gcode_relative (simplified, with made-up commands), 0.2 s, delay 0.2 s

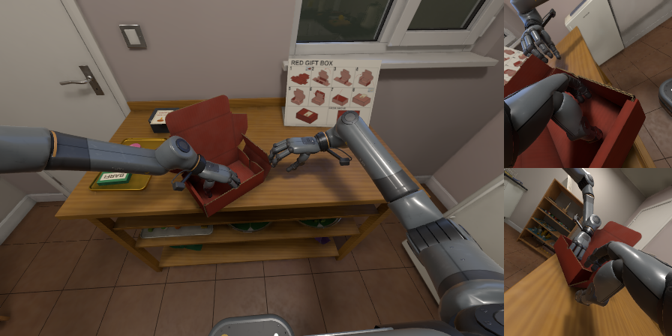R 570 -142 934, -1 54 -84, -1 84 54, 54, tips 17 13 124, 27 81 125, 6 85 126, -16 81 121. L 517 69 868, 1 -1 -100, -12 99 -1, 65, tips 16 -2 123, 27 -84 124, 6 -85 124, -16 -86 121. Base. Head -4 47. Camera 126 -6 1405, 68 -5 -73, -7 -100 0

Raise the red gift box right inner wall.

T1 G91 G1 X-7.0 Y-36.9 Z2.9 A4.8 B-0.2 C-3.7 S52.3
T1 M100 (middle) 0.0 -1.2 -0.6
T2 G91 G1 X1.5 Y1.7 Z12.6 A0.0 B-0.1 C4.3 S47.9
T2 M100 (thumb) 0.0 -6.6 -0.4
T2 M100 (index) 0.0 5.7 -0.3
T2 M100 (middle) 0.0 4.5 -0.6
T2 M100 (ring) 0.7 7.7 0.0
